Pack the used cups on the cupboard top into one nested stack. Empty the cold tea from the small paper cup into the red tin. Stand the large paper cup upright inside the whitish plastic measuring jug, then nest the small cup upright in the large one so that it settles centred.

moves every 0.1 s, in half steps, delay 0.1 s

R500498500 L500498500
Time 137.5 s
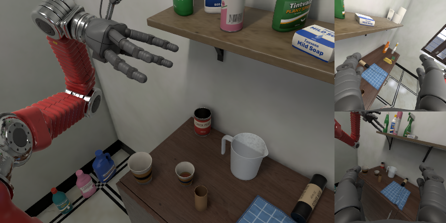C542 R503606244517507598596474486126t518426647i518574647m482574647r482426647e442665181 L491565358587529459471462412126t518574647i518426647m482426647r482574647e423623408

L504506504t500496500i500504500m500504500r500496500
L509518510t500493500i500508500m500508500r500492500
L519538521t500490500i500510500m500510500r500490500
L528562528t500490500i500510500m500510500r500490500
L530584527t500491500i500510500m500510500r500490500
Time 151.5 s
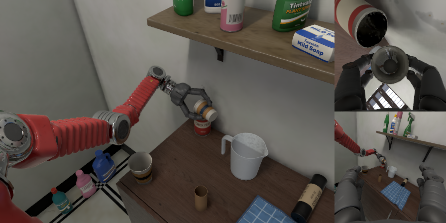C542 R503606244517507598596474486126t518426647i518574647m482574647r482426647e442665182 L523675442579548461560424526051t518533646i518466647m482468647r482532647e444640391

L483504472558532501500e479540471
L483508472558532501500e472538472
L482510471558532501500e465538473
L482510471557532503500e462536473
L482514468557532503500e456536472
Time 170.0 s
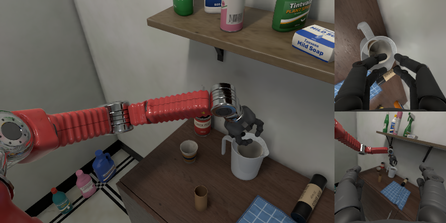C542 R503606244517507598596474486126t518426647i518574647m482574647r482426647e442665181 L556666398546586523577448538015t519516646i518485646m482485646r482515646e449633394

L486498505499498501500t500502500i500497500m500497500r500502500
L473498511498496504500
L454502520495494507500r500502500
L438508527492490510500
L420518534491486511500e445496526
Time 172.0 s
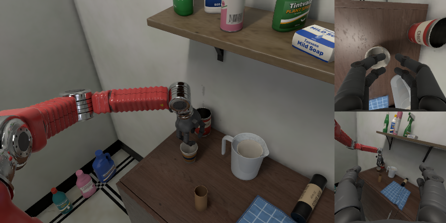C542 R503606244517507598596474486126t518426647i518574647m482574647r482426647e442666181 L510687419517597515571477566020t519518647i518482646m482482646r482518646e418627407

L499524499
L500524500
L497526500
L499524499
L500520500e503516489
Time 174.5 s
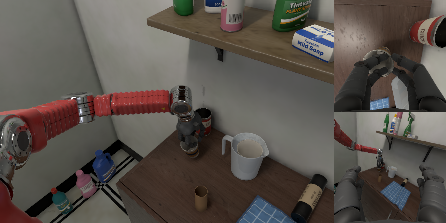C542 R503606244517507598596474486126t518426647i518574647m482574647r482426647e442665181 L511688418517597515572477565005t519509646i518488646m482488646r482509646e418629405

L539394484508516490500
L553400479509522486500m500502499e528482507
L566412472511524482500
L578426467511524482500
L590436465512524484500m500501500
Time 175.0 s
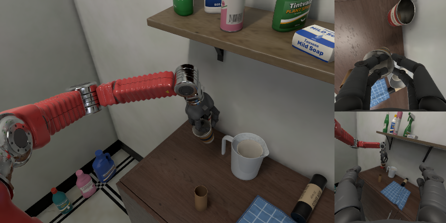C542 R503606244517507598596474486126t518426647i518574647m482574647r482426647e442665181 L525663412531593519579463550005t519509646i518488646m482488646r482510646e425623408

L597456464508518488500
L601470462506512492500
L598484462
L590494465m500502499
L566502472
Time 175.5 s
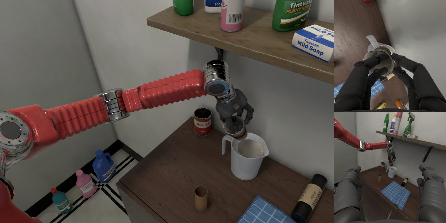C542 R503606244517507598596474485126t518426647i518574647m482574647r482426647e442665181 L551654402540589520581455538005t519509646i518488646m482488646r482510646e447625400

L543504482
L519502494
L503498497
L497498500499500499500
hold
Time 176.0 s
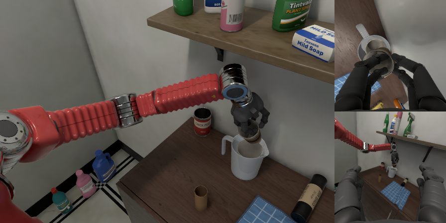C542 R503606244517507598596474486126t518426647i518574647m482574647r482426647e442665181 L559655399540589520581455538005t519509646i518488646m482488646r482510646e457626394

hold
hold
hold
L499514501
L503532503498500504500
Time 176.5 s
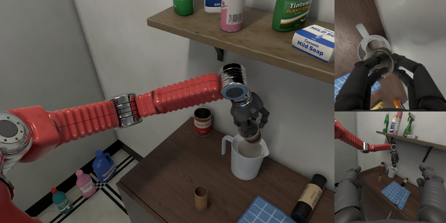C542 R503606244517507598596474486126t518426647i518574647m482574647r482426647e442665181 L559656399541589520581455538005t519509646i518488646m482488646r482510646e457626394

L504548504497500506500e506518483
L507554505497500506500
L504560504497500506500
L504552504498500504500
L503542503
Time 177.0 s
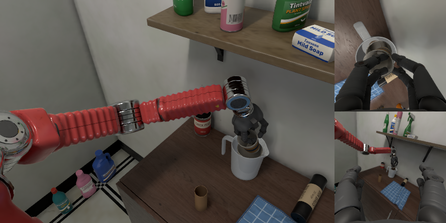C542 R503606244517507598596474486126t518426647i518574647m482574647r482426647e442665181 L560670400536592517583460539005t519509646i518488646m482488646r482510646e458630390

L503534503499500501500
L504530502
L504528502
L503528500
L501526501
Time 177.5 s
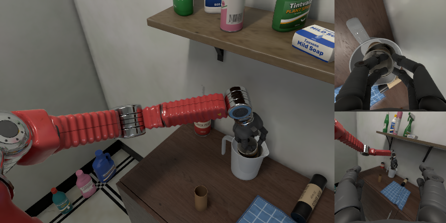C542 R503606244517507598596474486126t518426647i518574647m482574647r482426647e442665181 L562680401535592517583461540005t519509646i518488646m482488646r482510646e459632388

L501522501
L501520501
L500510500
hold
hold
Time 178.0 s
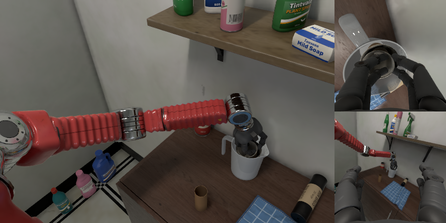C542 R503606244517507598596474486126t518426647i518574647m482574647r482426647e442665181 L562685401535592517583461540005t519510647i518488646m482488646r482510646e460633386

hold
Lm500501500r500499500
Lt500499500i500501500m500501500
Lt500501500i500499500m500499500r500501500
hold
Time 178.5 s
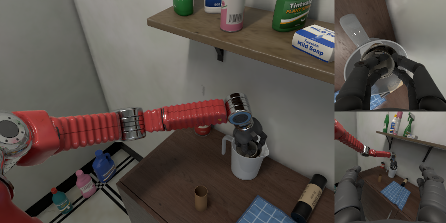C542 R503606244517507598596474486126t518426647i518574647m482574647r482426647e442665181 L562685401535592517583461540006t519510647i518488646m482488646r482510646e460633387

Lt500501500i500499500m500499500r500501500
Lt500502500i500498500m500498500r500502500
Lt500504500i500496500m500496500r500504500
Lm500497500
Li500499500m500499500
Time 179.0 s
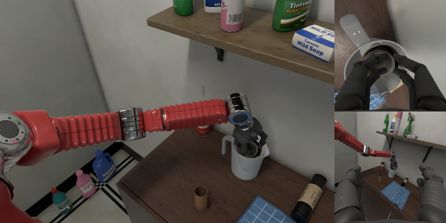C542 R503606244517507598596474486126t518426647i518574647m482574647r482426647e442665181 L562685401535592517583461540012t519513647i518485646m482485646r482513646e460633387

Lt500502500
Lt500501500
Lm500500501
hold
hold
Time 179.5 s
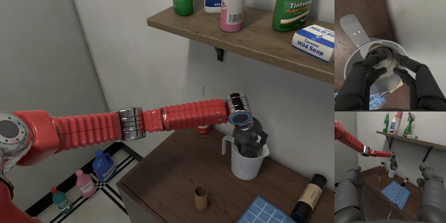C542 R503606244517507598596474486126t518426647i518574647m482574647r482426647e442665181 L562685401535592517583461540015t519516647i518485646m482485646r482515646e460633387

L499484499
L496470498i500499500
L496458498
L492452497
L485442492
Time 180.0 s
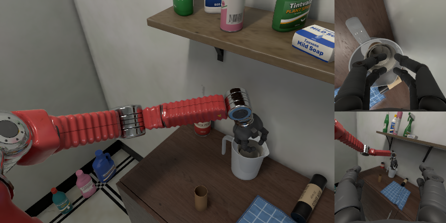C542 R503606244517507598596474486126t518426647i518574647m482574647r482426647e442665181 L562679401535592517583461540015t519516647i518484646m482485647r482515646e459632388

L476440489
L476448489
L479460492e488498508
L489478494500500500500
L494492497
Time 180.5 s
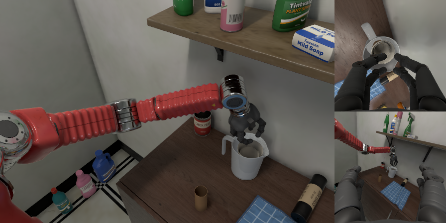C542 R503606244517507598596474486126t518426647i518574647m482574647r482426647e442665181 L557666398536592517583461540015t519516647i518484646m482485647r482515646e456629392

hold
hold
L489488494t500502500i500499500m500498500r500502500
L475480487501500499500t500505500i500495500m500495500r500506500
L460474482502500496500t500508500i500492500m500492500r500509500
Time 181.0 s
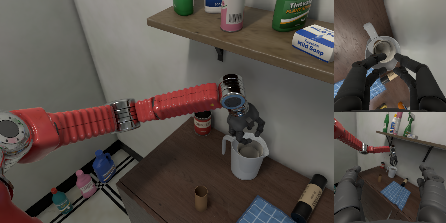C542 R503606244517507598596474486126t518426647i518574647m482574647r482426647e442665182 L555665397536592517583460539017t519517647i518484646m482484647r482516646e455630392

L452472476502500496500t500510500i500489500m500489500r500511500
L445470475502500496500t500511500i500489500m500488500r500511500
L446472473502500496500t500511500i500488500m500488500r500512500
L446474473t500511500i500488500m500488500r500512500
L445476472501500499500t500511500i500488500m500488500r500512500
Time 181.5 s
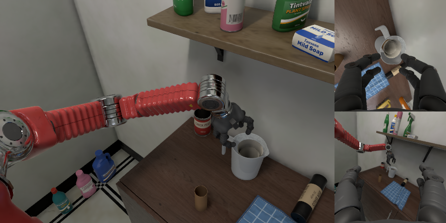C542 R503606244517507598596474486126t518426647i518574647m482574647r482426647e442665182 L542658391540590519581456539048t519532647i518468646m482468647r482532646e444629399

L443476473503500497500t500509500i500490500m500490500r500510500
L446476473502500496500i500494500r500506500
L453478478
L465482483501500499500e478498509
L482490489e490504501
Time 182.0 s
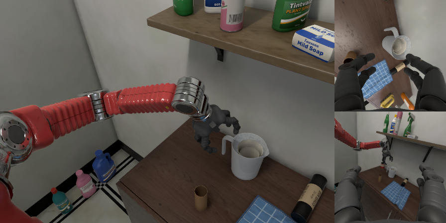C542 R503606244517507598596474486126t518426647i518574647m482574647r482426647e442665182 L529652385542588520580453538069t519543647i518458647m482457647r482542646e434627404

hold
L499498501
hold
hold
hold
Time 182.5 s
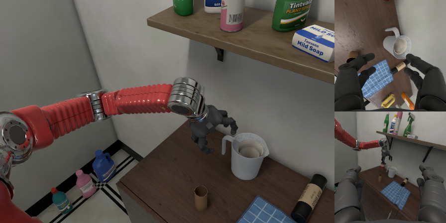C542 R503606244517507598596474486126t518426647i518574647m482574647r482426647e442665181 L527652384542588521580453538069t519543647i518457647m482457647r482542646e432627404

hold
hold
hold
hold
hold
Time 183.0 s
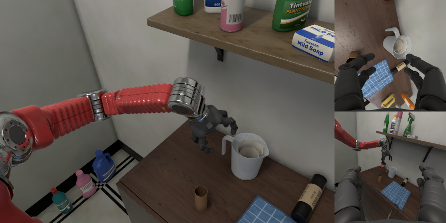C542 R503606244517507598596474486126t518426647i518574647m482574647r482426647e442665181 L527652384542588521580453538069t519543647i518457647m482457647r482542646e432627404

hold
hold
hold
hold
hold
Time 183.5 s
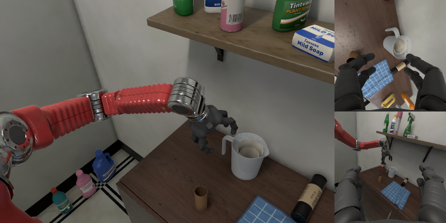C542 R503606244517507598596474486126t518426647i518574647m482574647r482426647e442665181 L527652384542588521580453538069t519543647i518457647m482457647r482542646e432627404

hold
hold
hold
hold
hold
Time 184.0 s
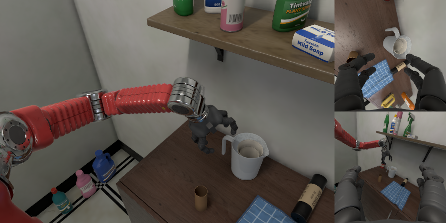C542 R503606244517507598596474486126t518426647i518574647m482574647r482426647e442665181 L527652384542588521580453538069t519543647i518457647m482457647r482542646e432627404

done
